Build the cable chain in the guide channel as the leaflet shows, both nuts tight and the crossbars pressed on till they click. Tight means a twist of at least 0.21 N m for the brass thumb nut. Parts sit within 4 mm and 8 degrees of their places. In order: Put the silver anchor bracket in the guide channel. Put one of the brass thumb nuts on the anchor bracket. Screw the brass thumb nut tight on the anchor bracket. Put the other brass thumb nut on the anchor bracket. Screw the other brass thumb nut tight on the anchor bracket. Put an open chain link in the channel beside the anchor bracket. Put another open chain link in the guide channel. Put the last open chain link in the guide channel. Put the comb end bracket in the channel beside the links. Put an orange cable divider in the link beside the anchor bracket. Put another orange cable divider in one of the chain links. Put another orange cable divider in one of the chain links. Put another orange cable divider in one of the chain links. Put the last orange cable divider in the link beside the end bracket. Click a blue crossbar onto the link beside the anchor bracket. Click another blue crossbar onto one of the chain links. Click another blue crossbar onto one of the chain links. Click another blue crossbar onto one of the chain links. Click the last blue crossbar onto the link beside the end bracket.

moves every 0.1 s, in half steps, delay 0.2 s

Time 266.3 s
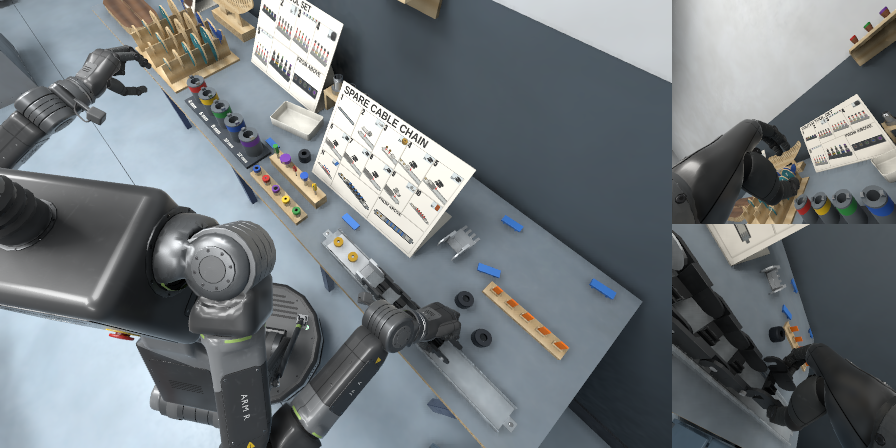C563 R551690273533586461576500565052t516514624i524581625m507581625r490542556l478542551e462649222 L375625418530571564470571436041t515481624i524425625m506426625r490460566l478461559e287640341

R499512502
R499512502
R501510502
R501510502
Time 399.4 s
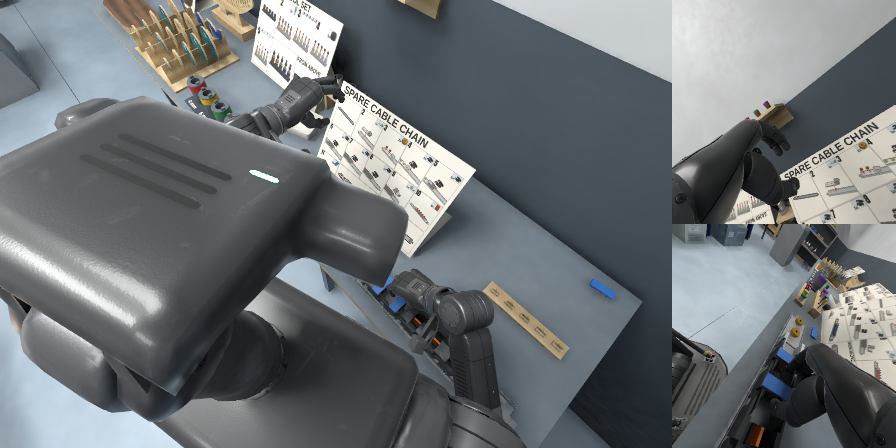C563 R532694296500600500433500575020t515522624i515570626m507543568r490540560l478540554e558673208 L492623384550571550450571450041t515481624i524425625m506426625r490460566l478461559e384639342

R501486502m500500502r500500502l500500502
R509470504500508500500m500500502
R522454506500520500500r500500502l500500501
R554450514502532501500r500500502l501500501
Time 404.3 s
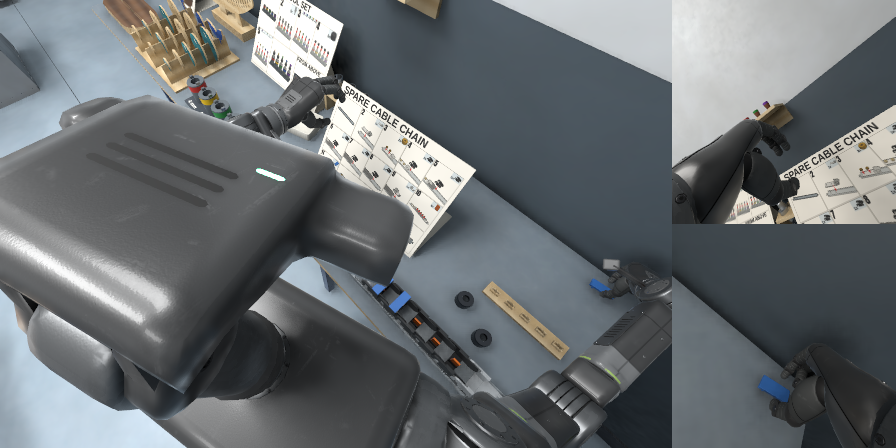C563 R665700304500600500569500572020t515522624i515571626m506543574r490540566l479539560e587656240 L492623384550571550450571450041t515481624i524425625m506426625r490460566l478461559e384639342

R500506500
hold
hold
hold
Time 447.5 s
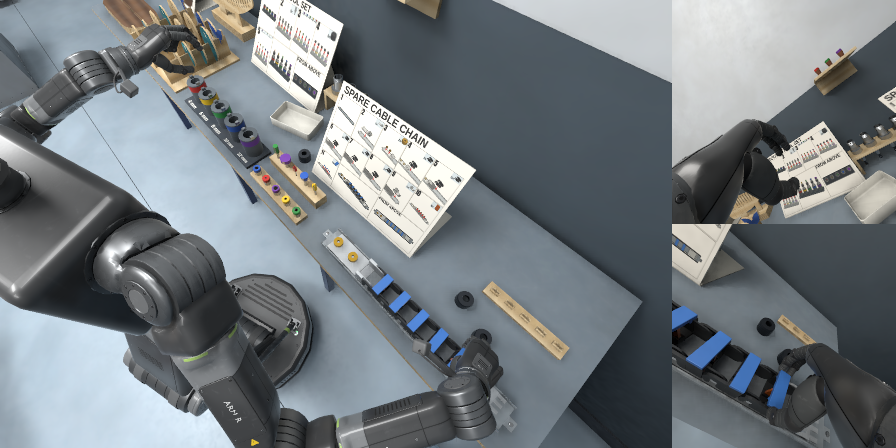C563 R562693262500600500575501566053t515512624i524580625m506580625r490543556l478542551e471653226 L404622432549571551451571449041t515481624i524425625m506426625r490460566l478461559e297638389

R501500504
hold
hold
R501498502
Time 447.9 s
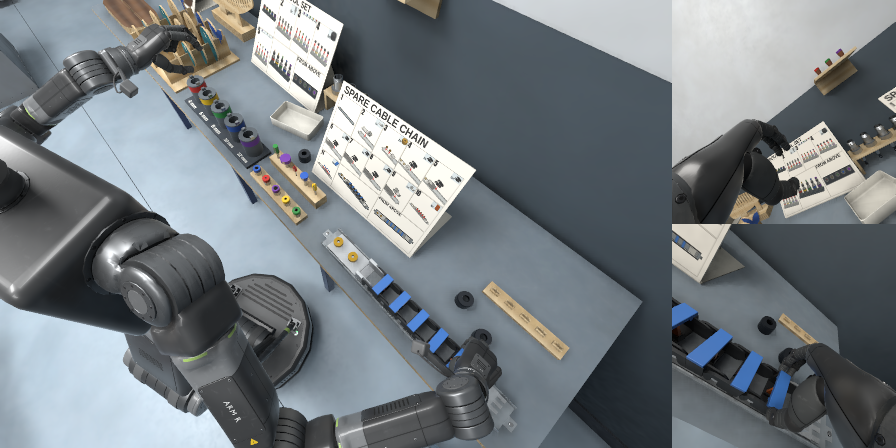C563 R562694262500600500575500566053t515511624i523579625m506579625r490543556l478542551e471653226 L404622432549571551451571449041t515481624i524425625m506426625r490460566l478461559e297638389

hold
R501498504
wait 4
R501502504
R501506504
R499510504
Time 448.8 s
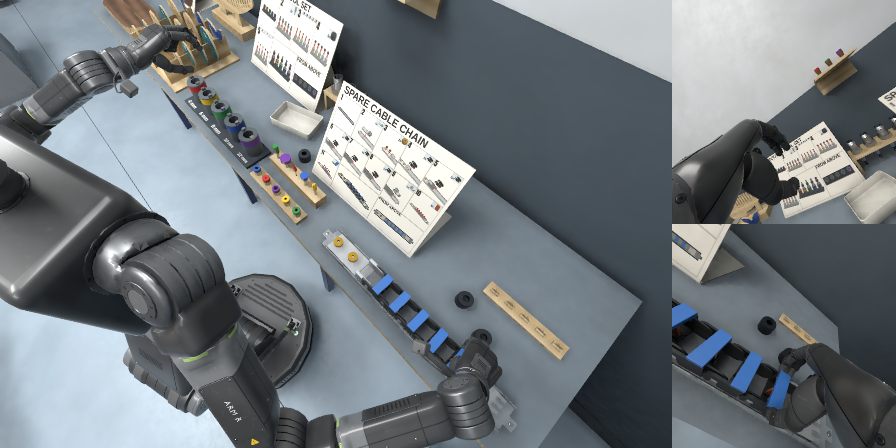C563 R562693262500600500575501566053t515511624i523579625m506579625r490543556l478542551e471653226 L404622432549571551451571449041t515481624i524425625m506426625r490460566l478461559e297638389

R499512504
hold
hold
R502500501 L503496503
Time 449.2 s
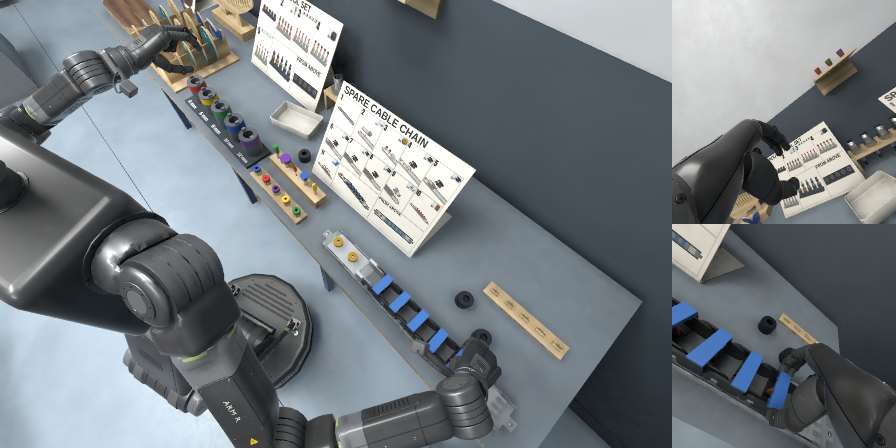C563 R562694262500600500575500566053t515511624i523578625m506578625r490543556l478542551e471653226 L404622432549571551451571449041t515481624i524425625m506426625r490460566l478461559e297638389

hold
hold
L501500502
R501498502i499494500m500493499 L501498502
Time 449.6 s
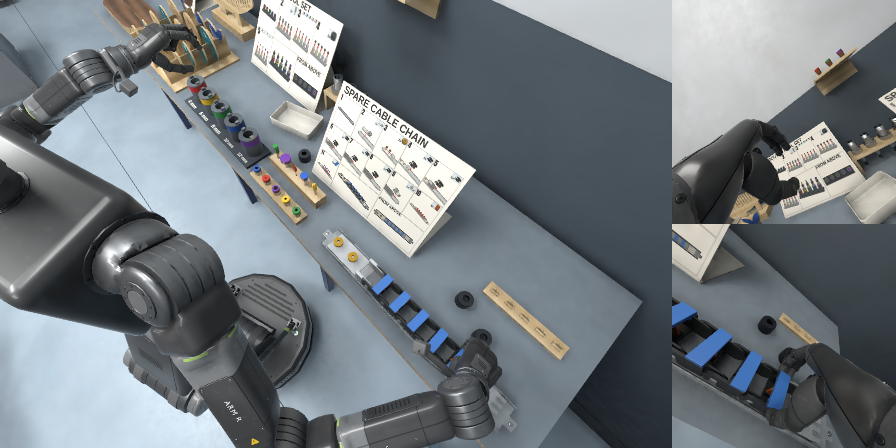C563 R562694262500600499575501566053t515510624i523578625m506578625r490543556l478542551e472653226 L404622432549571551451571449041t515481624i524425625m506426625r490460566l478461559e297638389

hold
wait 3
R501498502 L499496502
hold
L501498504
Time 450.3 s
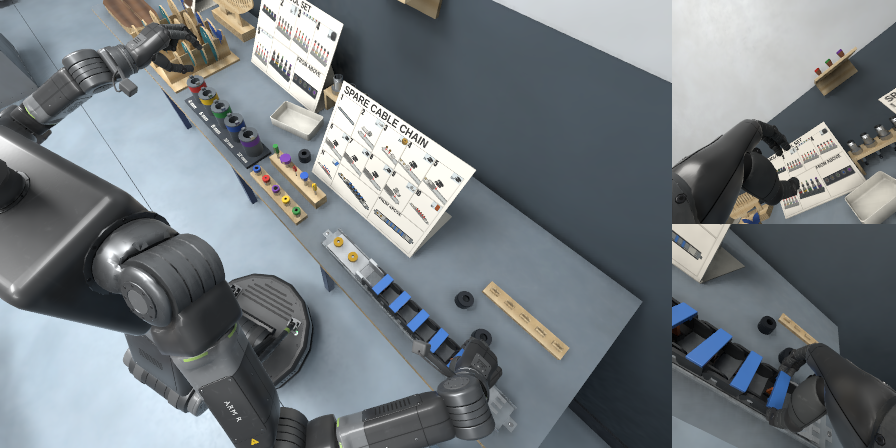C563 R562694262500600500575501566053t515511624i523579626m506579625r490543556l478542551e471653226 L404621432549571551451571449041t515481624i524425625m506426625r490460566l478461559e297638389

hold
Rt501513499i500495499m500495499
Rt500503500i500499500m500499500
Rt500499500i500501500m500501500
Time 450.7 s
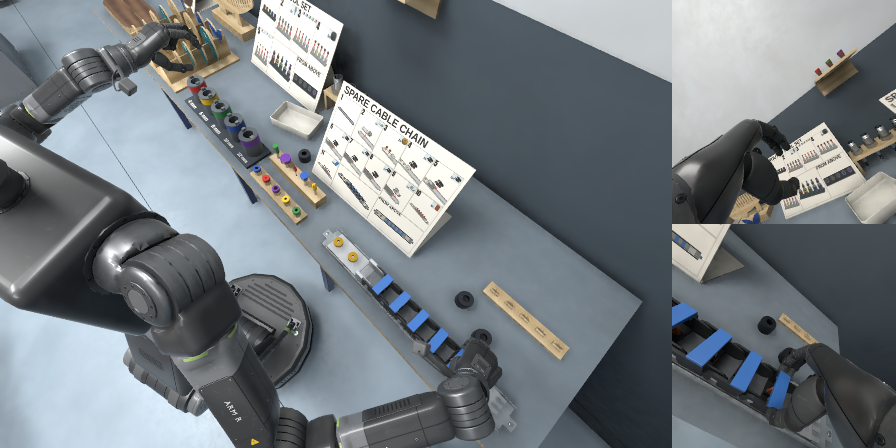C563 R562694262500600500575501566055t515510624i523580626m506580626r490543556l478542551e471653226 L404621432549571551451571449041t515481624i524425625m506426625r490460566l478461559e297638389

Rt500499500i500502500m500501500
Rt500499500i500502500m500502500
Rt500498500i500503500m500503500
Rt500494500i500507500m500508500r500499502l500499501
Rt500494500i500507500m500508500r500496504l501498505
Rt500497500r500499505l500499503
Rt500501500r500499503l501498505
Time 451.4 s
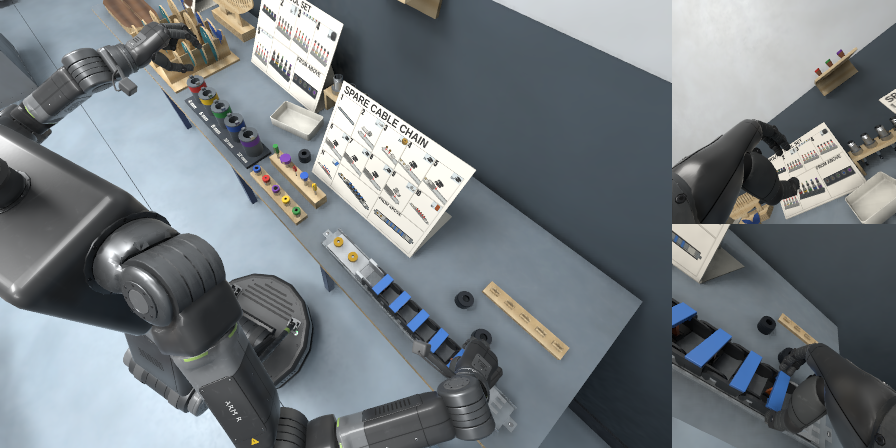C563 R562694262500600500575500566066t515505624i523586626m506586626r490543557l478541552e471653226 L404621432549571551451571449041t515481624i524425625m506426625r490460566l478461559e297638389

Rr500501504l500499504
R499496504
R499484502r500500503l500500502
R499460496
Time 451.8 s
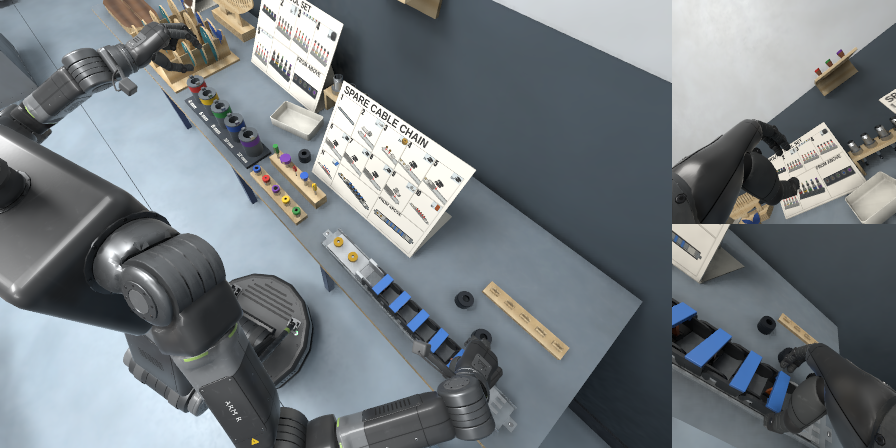C563 R562694262500600500575500566070t515504624i523589626m506589626r490541562l478539558e471653226 L404621432549571551451571449041t515481624i524425625m506426625r490460566l478461559e297638389

R496438487r500500502l501500501
R486428464r500499501
R477426446r500499501
R466432437
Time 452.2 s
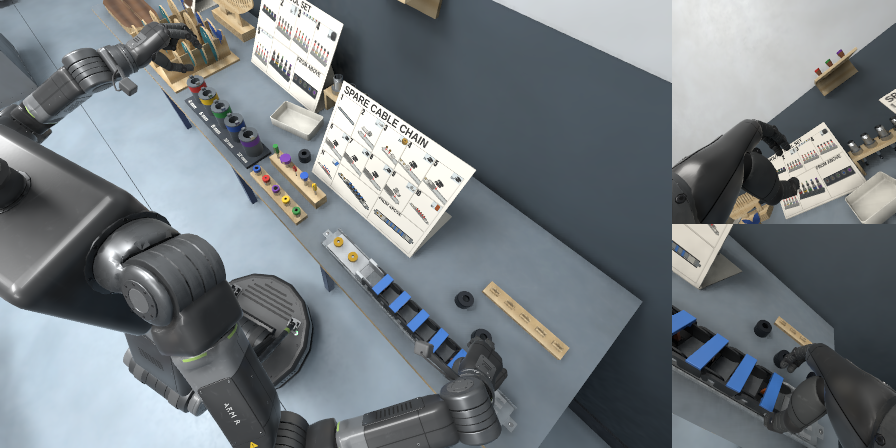C563 R561685259500600500575500566070t515504624i523589626m506590626r490541565l479539559e471650223 L404621432549571551451571449041t515481624i524425625m506426625r490460566l478461559e297638389

R462436438500500500500
R462444444
R465456456
R476470471
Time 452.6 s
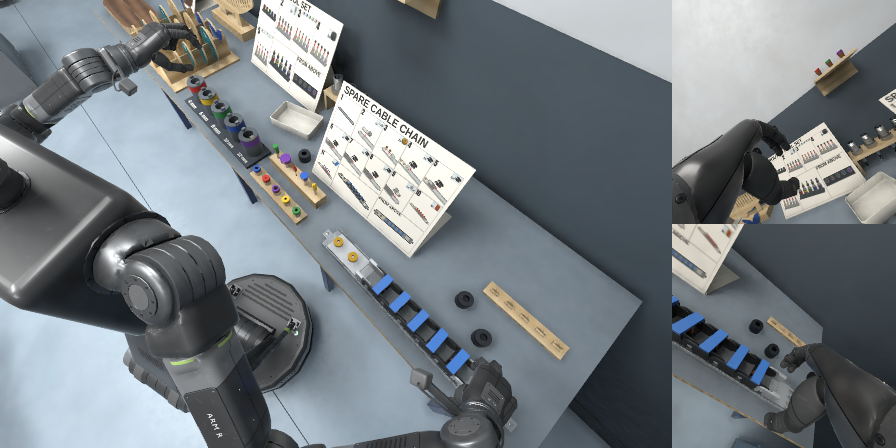C563 R554671246500600500576500566070t515504624i523589626m506590626r490540566l479539559e465646217 L404621432549571551451571449041t515481624i524425625m506426625r490460566l478461559e297638389

R486484485
R495492495
hold
L499500502
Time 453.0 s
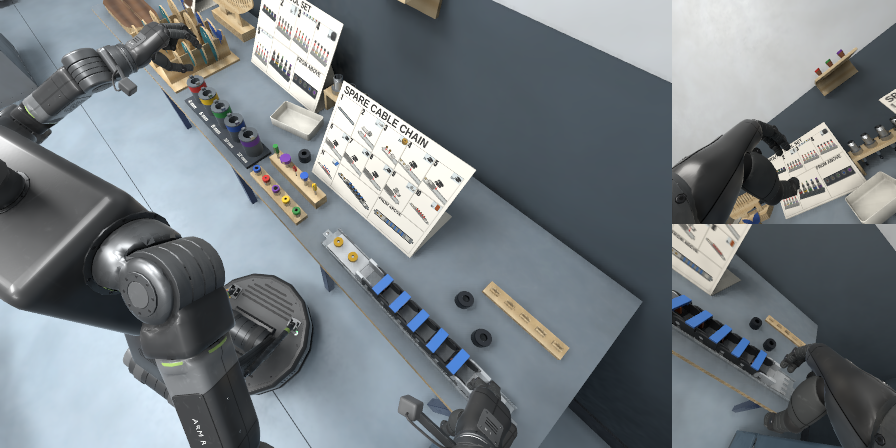C563 R550666240500600500576500566070t515504624i523589626m506590626r490540566l479539559e462645215 L404621432549571551451571449041t515481624i524425625m506426625r490460566l478461559e297638390

hold
hold
hold
hold
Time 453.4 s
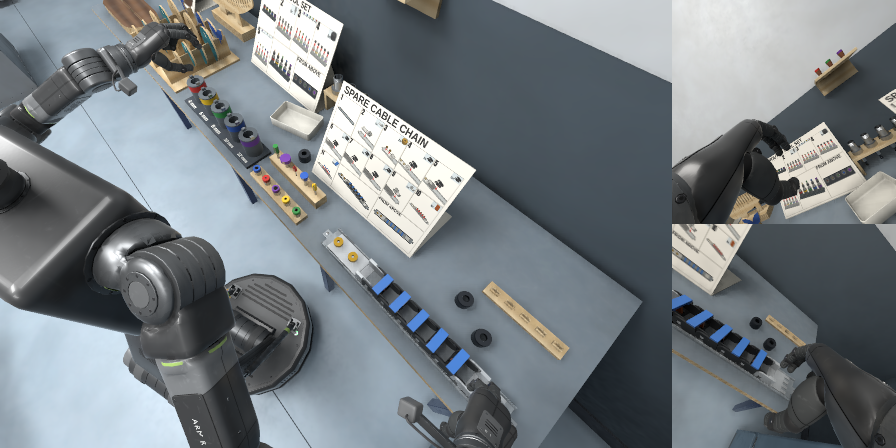C563 R550666240500600500575500566070t515504624i523589626m506590626r490540566l479539559e462644215 L404621432549571551451571449041t515481624i524425625m506426625r490460566l478461559e297638389

hold
hold
hold
hold
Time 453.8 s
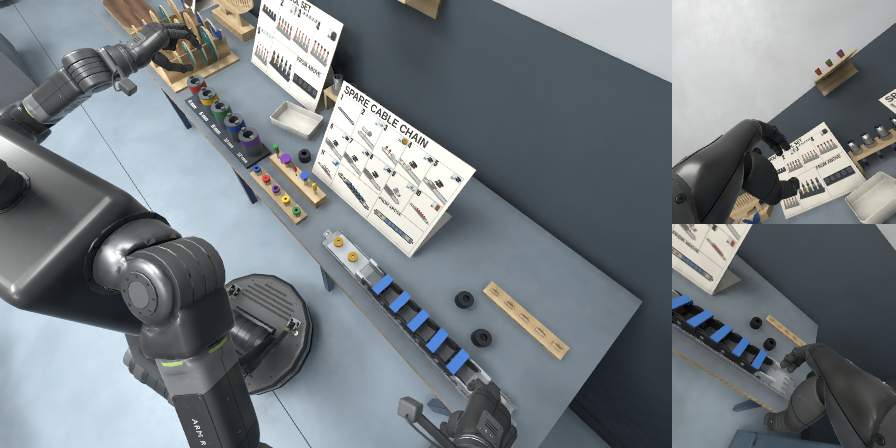C563 R550666240500600500575500566070t515504624i523589626m506590626r490540566l479539559e462644215 L404621432549571551451571449041t515481624i524425625m506426625r490460566l478461559e297638389

hold
hold
hold
hold
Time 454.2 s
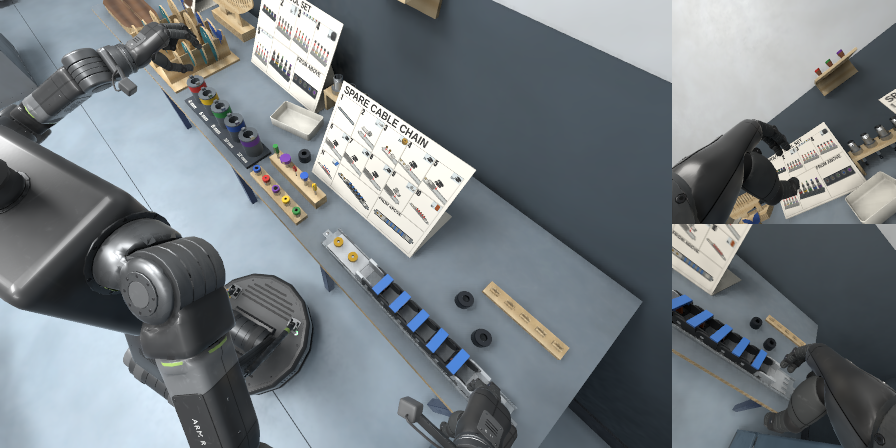C563 R550666240500600500575500566070t515504624i523589626m506590626r490540566l479539559e462644215 L404621432549571551451571449041t515481624i524425625m506426625r490460566l478461559e297638389

done
